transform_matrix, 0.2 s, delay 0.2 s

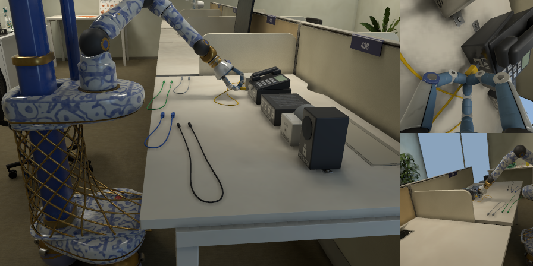R 651 165 788, 67 -19 -71, 29 -82 50, 1, tips 0 -8 134, 5 4 131, -8 7 133. Base. Camera 330 -1369 1195, 8 92 -37, 100 -9 0
matrix: 0.678 0.292 0.674 0.651 0.544 -0.816 -0.194 0.165 0.494 0.498 -0.713 0.788; gripper: 0.001; thumb: 0.000 -0.008 0.134; index: 0.005 0.004 0.131; middle: -0.008 0.007 0.133
base: 0.000 0.000 0.000

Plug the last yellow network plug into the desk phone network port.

matrix: 0.678 0.292 0.674 0.659 0.544 -0.816 -0.194 0.162 0.494 0.499 -0.712 0.785; gripper: 0.000; thumb: 0.000 0.001 0.127; index: -0.001 0.000 0.125; middle: 0.002 -0.001 0.125
